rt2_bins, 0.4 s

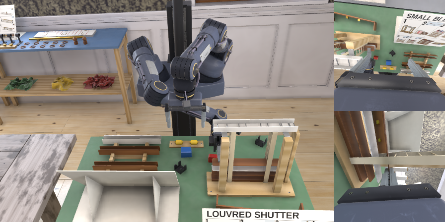R 582 179 118, 97 -1 -24, 24 0 97, 2. L 635 43 358, 0 0 -100, 0 -100 0, 110. Base. Camera 1456 75 1019, -80 -9 -59, -7 100 -7

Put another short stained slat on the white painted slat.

0 128 127 128 128 128 128 223 128 128 128 128 128 128 0 128 128 128
